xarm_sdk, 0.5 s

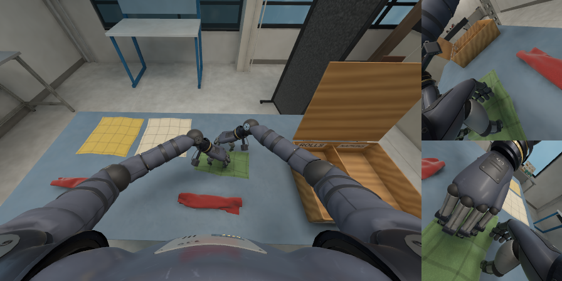R 550 -78 38, 0 0 -100, 19 98 0, 55, tips 15 12 124, 21 82 125, 4 82 125, -12 82 122, -27 84 109. L 447 -35 50, 0 0 -100, 12 99 0, 54, tips 15 -12 124, 21 -81 125, 4 -82 125, -13 -82 122, -28 -84 109. Base. Head 0 54. Camera 123 0 715, 58 0 -81, 0 -100 0
right.set_servo_cartesian([550.5, -77.5, 37.7, -179.9, -0.1, 168.9])
right.set_gripper_position(486)
right.move_thumb(15.0, 11.9, 124.5)
right.move_index(21.4, 82.0, 125.3)
right.move_middle(4.0, 81.7, 125.4)
right.move_ring(-12.1, 82.2, 121.9)
right.move_little(-27.4, 84.0, 109.1)
left.set_servo_cartesian([447.4, -34.9, 49.8, 179.9, -0.1, 173.0])
left.set_gripper_position(481)
left.move_thumb(14.6, -12.1, 124.3)
left.move_index(21.1, -81.2, 125.4)
left.move_middle(3.5, -81.7, 125.4)
left.move_ring(-12.7, -82.2, 122.0)
left.move_little(-28.1, -84.3, 109.1)
base.move(0.0, 0.0, 0.0)
head.move(0.0, 54.3)

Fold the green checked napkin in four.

right.set_servo_cartesian([550.4, -77.5, 37.6, -179.9, -0.2, 168.9])
right.set_gripper_position(485)
right.move_thumb(15.2, 11.6, 124.5)
right.move_index(21.0, 81.3, 125.3)
right.move_middle(4.0, 81.8, 125.4)
right.move_ring(-12.1, 82.0, 121.9)
right.move_little(-27.4, 84.1, 109.1)
left.set_servo_cartesian([448.8, -63.4, 38.4, 179.9, -0.1, 169.2])
left.set_gripper_position(484)
left.move_thumb(14.7, -12.6, 124.3)
left.move_index(21.1, -81.0, 125.4)
left.move_middle(3.6, -80.9, 125.4)
left.move_ring(-12.7, -81.6, 122.0)
left.move_little(-28.0, -84.3, 109.1)
base.move(0.2, 0.0, 0.0)
head.move(-0.1, 54.3)
